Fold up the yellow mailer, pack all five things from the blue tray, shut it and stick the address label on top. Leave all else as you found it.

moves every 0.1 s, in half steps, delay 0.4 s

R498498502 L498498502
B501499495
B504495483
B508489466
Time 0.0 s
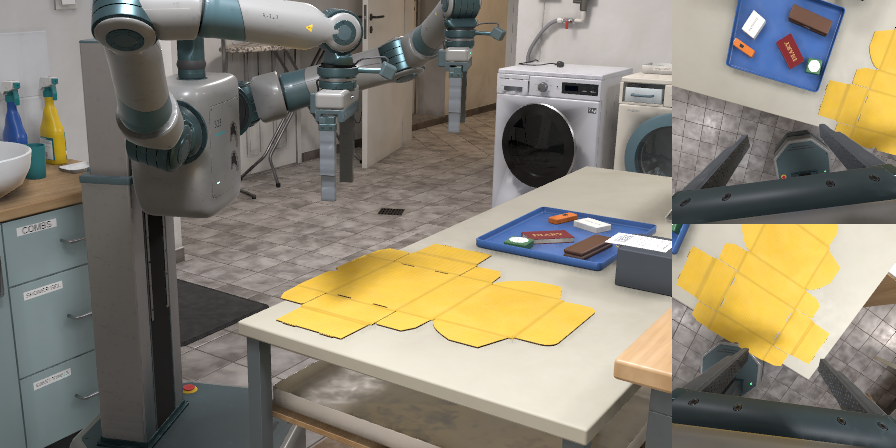C516 R503589621500600500477500403128e419512605 L570581737500600500477500403128e544550809

B511484451
B513480439
B515477431
B515476427
B515477428
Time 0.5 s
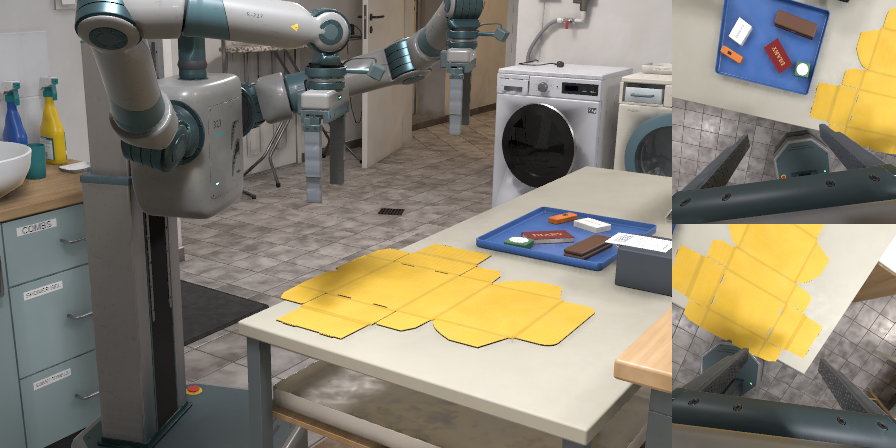C516 R496588613500600500471500404128e414512603 L570581725500600500471500404128e547550801

B513479435
B512482446
B508487460
B505493477
hold
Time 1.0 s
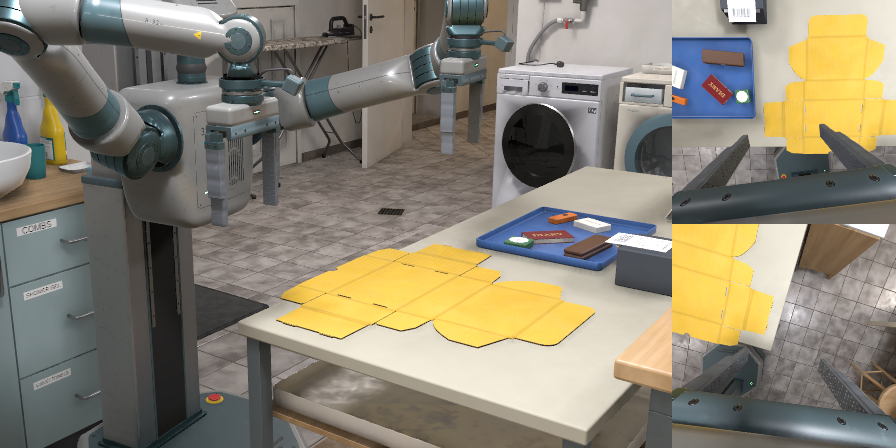C516 R463589582500600500449500414128e382512593 L562581672500600501449500414128e558550754

hold
hold
hold
hold
hold
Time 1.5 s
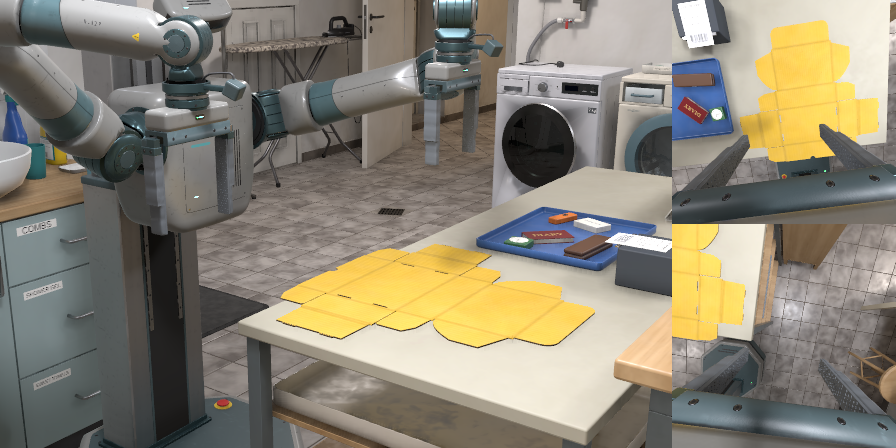C516 R448589573500600500440500420128e365512591 L556581653500600501440501420128e560550730

hold
hold
hold
R498498500
R496496496500504498500
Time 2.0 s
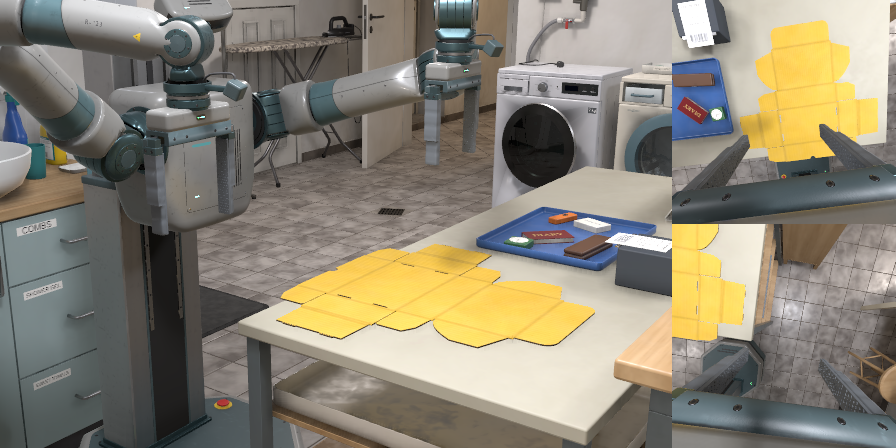C516 R448589573500600500440500420128e365512591 L556581653500600500440500420128e560550730

R492494492500506496500
R488492488500510494500
R484492482500512492500
R482490478500514490500
R480490474502516488500
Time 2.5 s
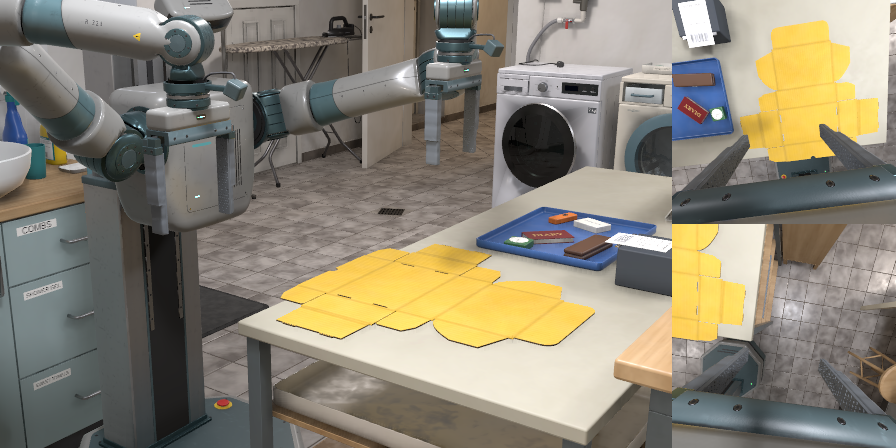C516 R448589573500600500440500420128e365512591 L556581653500600500441500420128e560550730

R476490470502520486500e458526498
R472490466504522484500e454528500
R470492462504526482500
R468494460504526482500
R466498456506528480500
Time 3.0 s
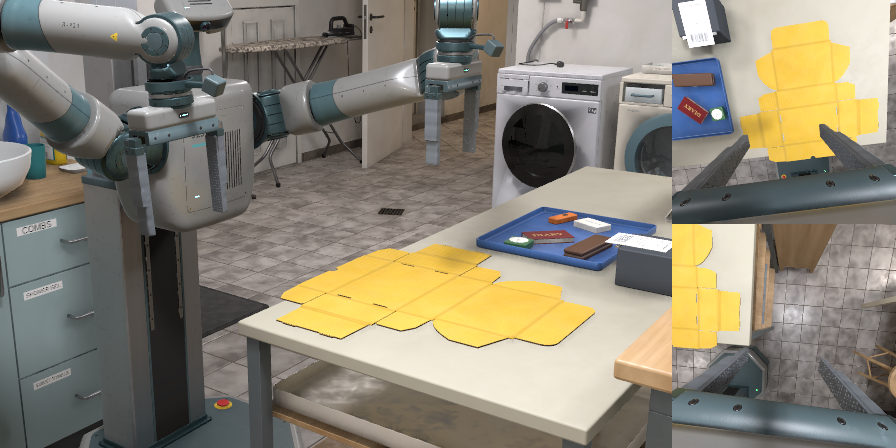C516 R445587568507600501433505426128e359516591 L556581653500600500441500420128e560550730

R466500454508530478500
R466504454508530476500
R468508454510532476500e446568493
R472514454512532476500
R476518454514532476500
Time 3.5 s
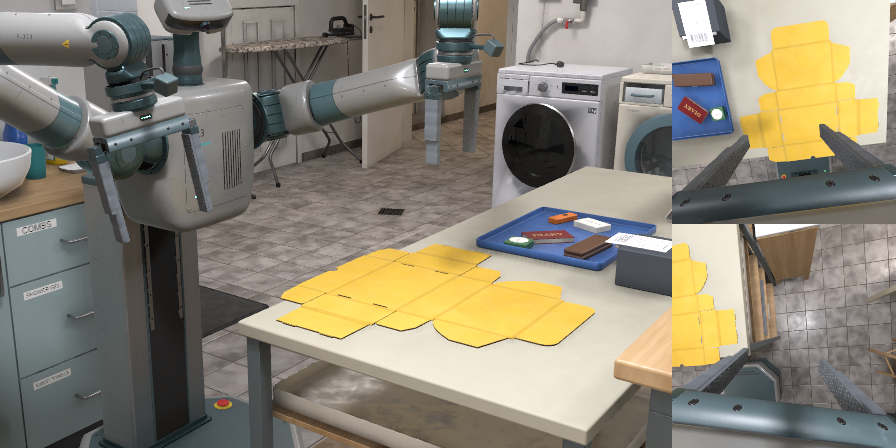C516 R439586560520598502423517439128e348524591 L556581653500600500441500420128e560550730

R482526456516530474500
R490530458518530474500
R498536460520528472500
R510538464522528472500e486606478
R522542468524526474500e498612474
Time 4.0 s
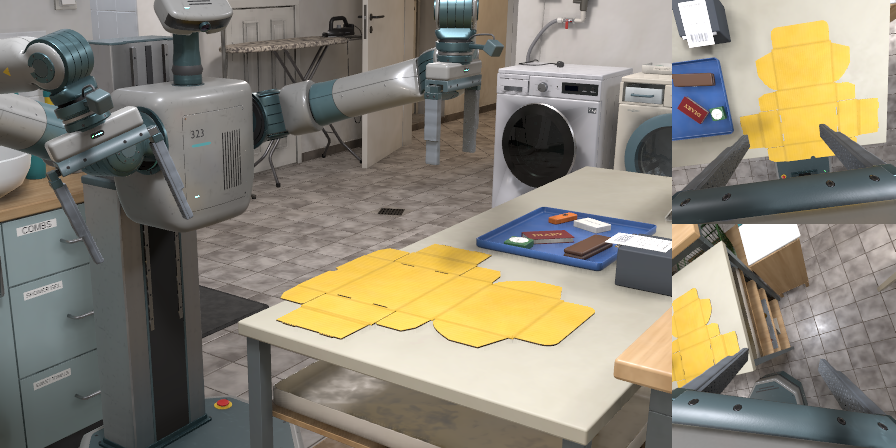C516 R433589550537593504416535459128e336538589 L556581653500600500441500420128e560550730

R536544472524524474500e514612468
R550546477526520476500e524612468
R564544483526518476500e534614466
R580540489526514476500e550612463 Le498500496
R594536495526512478500e562606463
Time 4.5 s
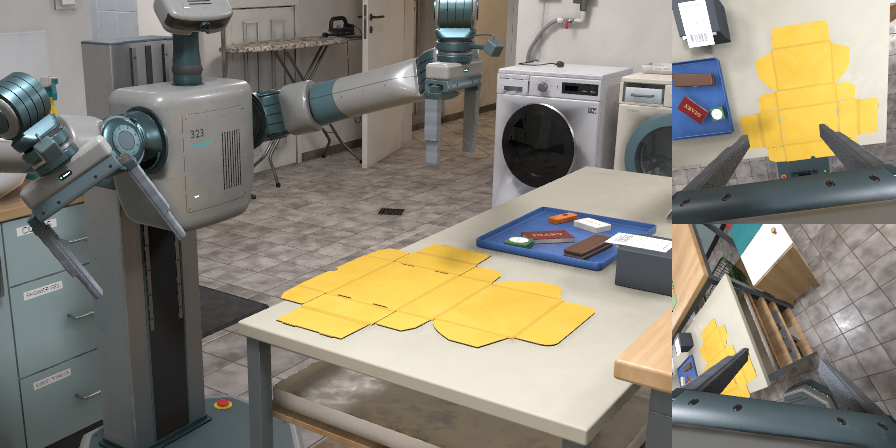C516 R434597542555583508419556482128e330559586 L556581653500600500441500420128e560550730

R612528503526508478500e582604459
R632520511526506480500e600594455
R640512520526504482500e606580459
R646502528522502484500e614564461
R654492538522498488500e622552465
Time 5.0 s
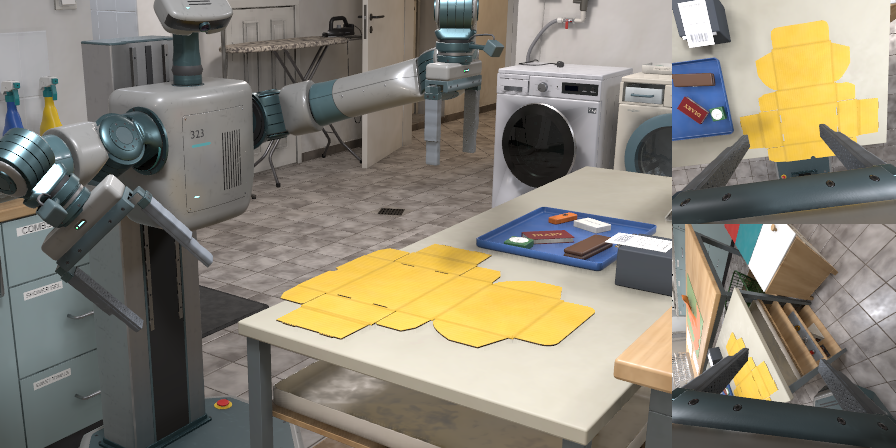C516 R448605538569571516428569502128e336580580 L556581653500600500441500420128e560550730

R658486546520496492500e634536465
R659488554520496498500e638522469
R657492562520498506500e642506474
R651502570520500514500e642496480
R645508576518500522500e648486486
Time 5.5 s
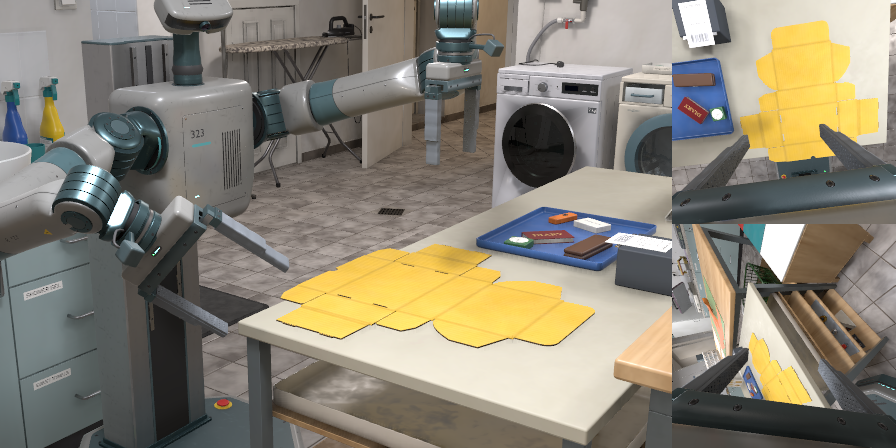C516 R476607542576560526436575516128e357595571 L556581653500600500441500420128e560550730

R637512579514502528500e650476492
R629510579510504534500e648458498
R621504579504506536500e644450506
R611498575500508534500e638436509
R601490571496508534500e634432517
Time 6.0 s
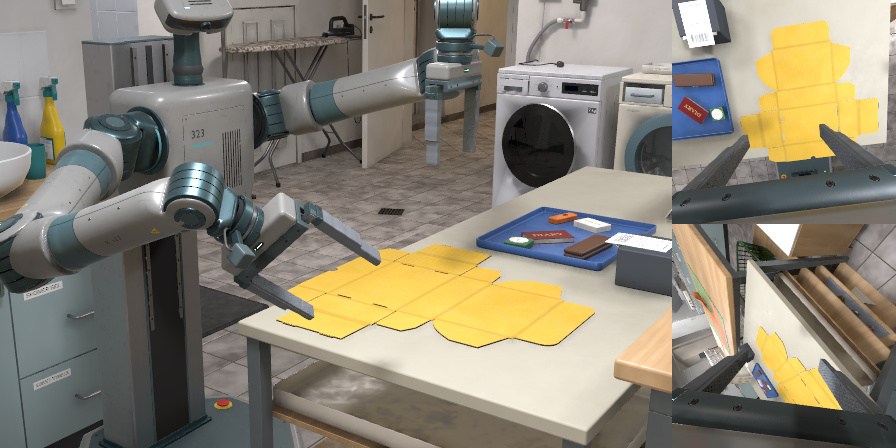C516 R507608554571561536430567525128e385597566 L556581653500600500441500420128e560550730

R591486565492510532500e624428523
R581480559488514532500e618426529 Le498500496
R573478553484516530500e610424535
R564480547482520530500e600422537
R554482539480522530500e594422543
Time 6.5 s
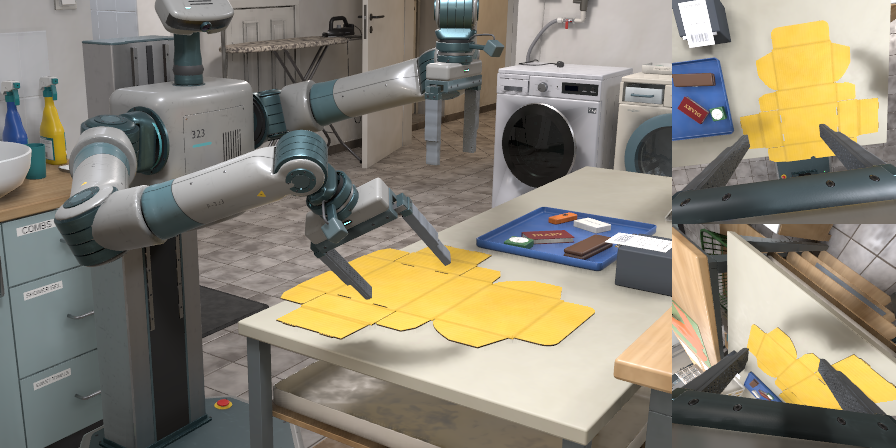C516 R530609568556575536417548530128e412587566 L556581653500600500441500420128e560550730

R544482528478524528500e582422543
R532484520478526528500e574430545
R524484512478528524500e566434543
R518484508478530522500e562436545
R512484502478528520500
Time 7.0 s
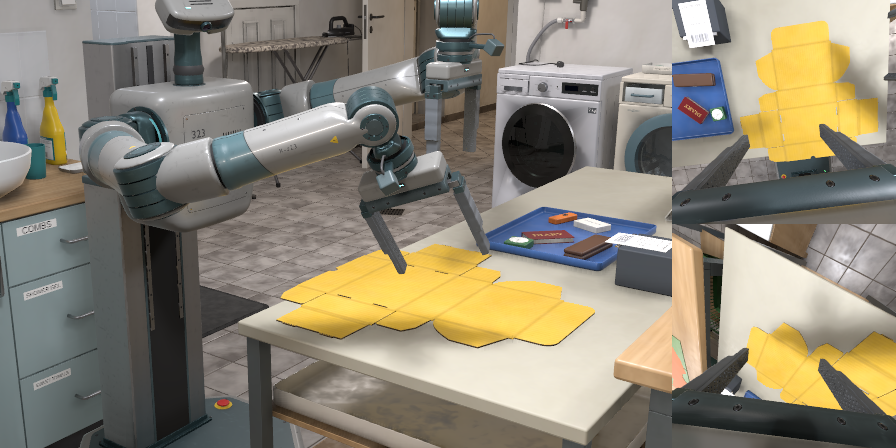C516 R544605578542588522413533536128e433571573 L556581653500600500441500420128e560549730

R510480498478526516500
R506480496480524512500e542456536
R504480496482522510500
R502482496484518508500
R500484496488514506500
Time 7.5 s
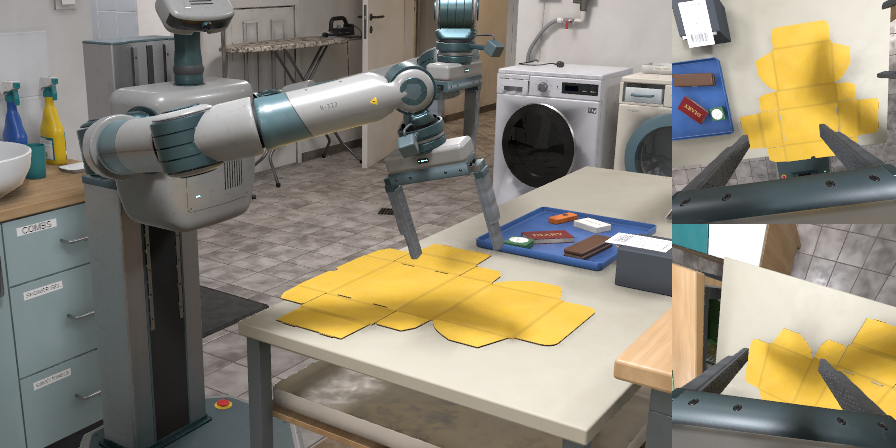C516 R549603579529596501416524548128e445558581 L556581653500600500441500420128e560549730

R500486498490510504500
hold
R498494500496504500500
R498496500498502500500
hold
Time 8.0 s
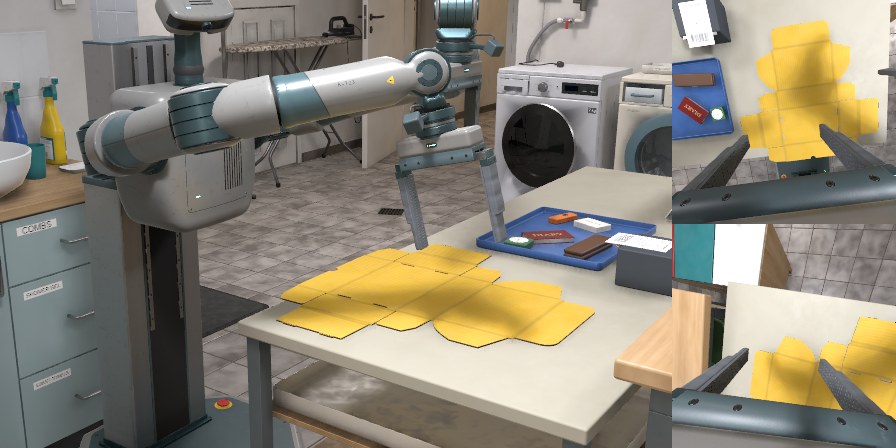C516 R550600578522597487421525556128e451550586 L556581653500600500441500420128e560549730

hold
hold
hold
hold
R496496504
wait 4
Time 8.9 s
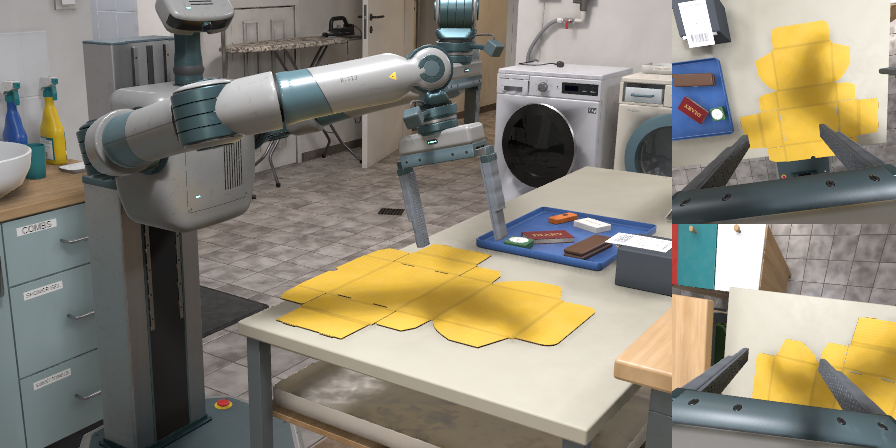C516 R550599578521597485423526558128e452549587 L556581653500600500441500420128e560549730

R522528502500500500460 L470538494494500492500e506496518
R548560505500500500460 L440580485486500482500e508482536
R570590505500500502460 L416618481482500476500e510486538
R576598505500500500460 L408630481480500474500e508504520
R574600499498500498460 L404634481480502476500e506528494
R570604489494500494460 L400632479478502476500
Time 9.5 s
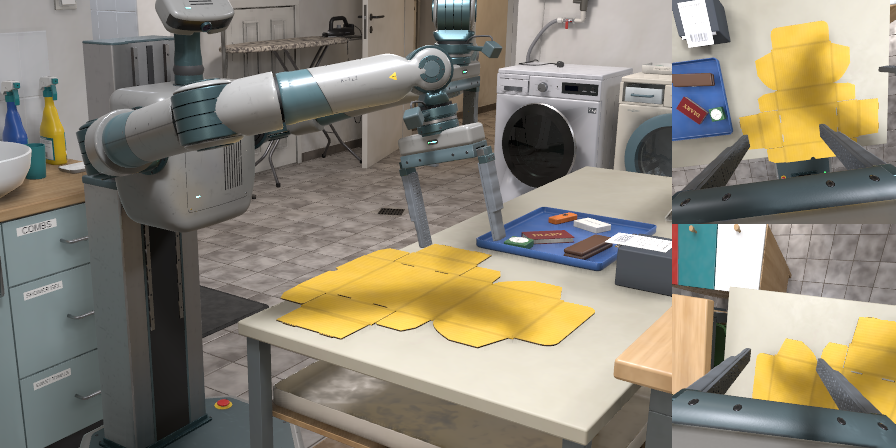C516 R551600578521597485423526558104e452549587 L554583653502600499441500420128e560549731

R564608479490500488460 L400632477478502474500
R554604473488500484485e528566514 L400630477478502474500
R536574476 L400628477478502474500
R518540486 L406624479480502476500
L430604485484502484500
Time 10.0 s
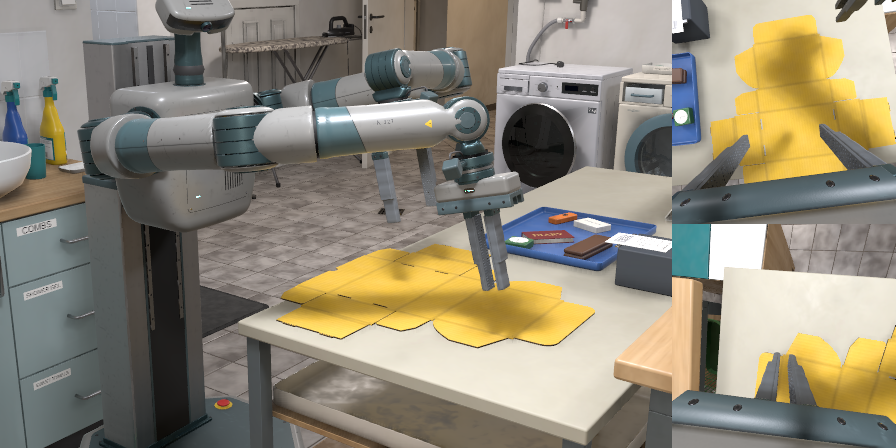C516 R566620578521597484423526558001e466560595 L537609648521597486441501420128e561550734

L460582494
L484558500496500498500
L494544502
L498528502
hold
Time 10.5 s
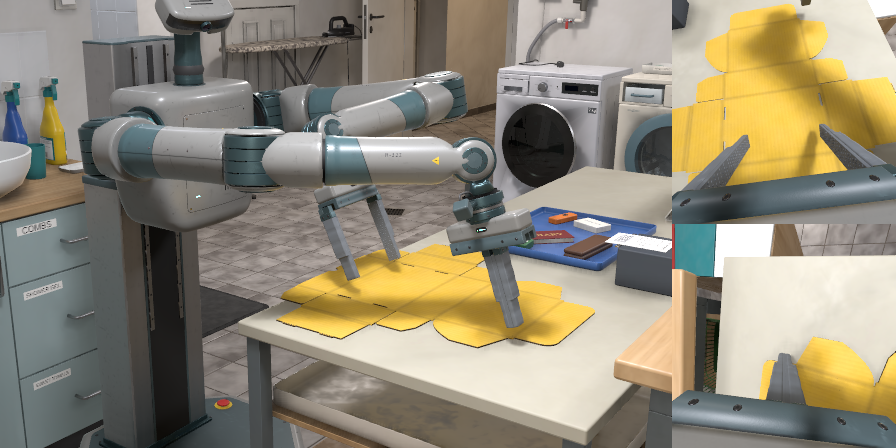C516 R572632574527594480425533556000e469568597 L520634644536589474440500420128e558561719

hold
L498522502
hold
hold
hold
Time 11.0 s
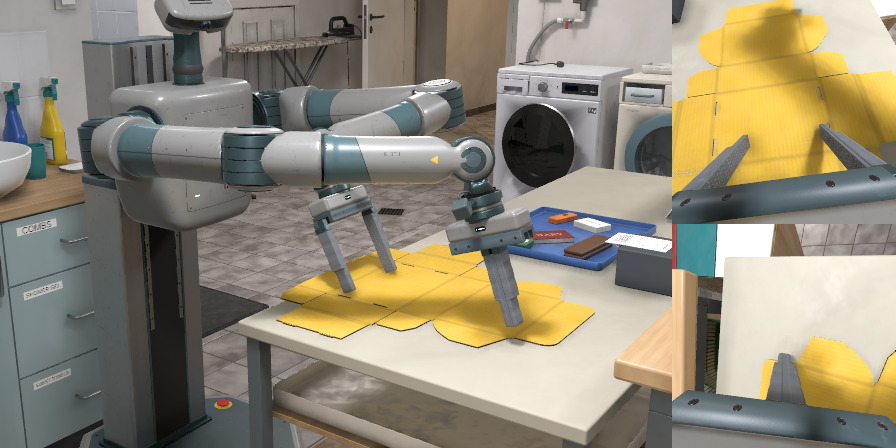C516 R572632574527594480425534556000e469568597 L519638644538588472440500420128e557566717

hold
R500498498
hold
R500500498
R498500498
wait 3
R498522502
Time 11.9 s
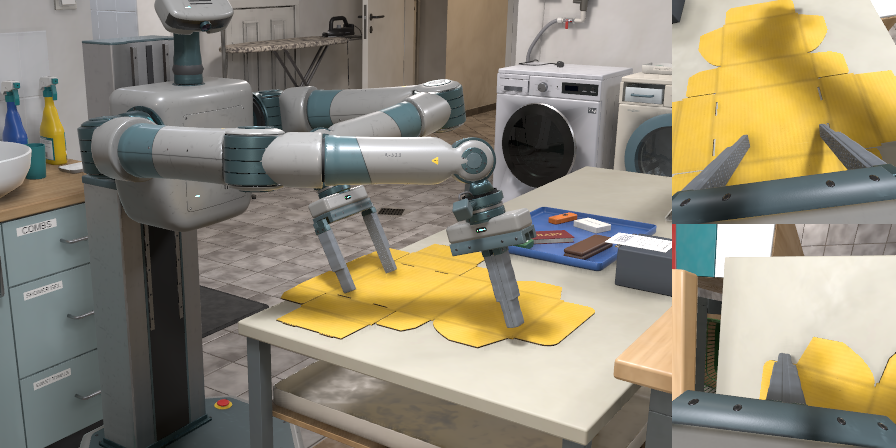C516 R572632574527594480425534556000e469569597 L519638644538588472440500420128e557566717

R496542504
R492548506
R490536506502500502500
R488518510504500504500
R486508512504500506500
R486502512504500506500
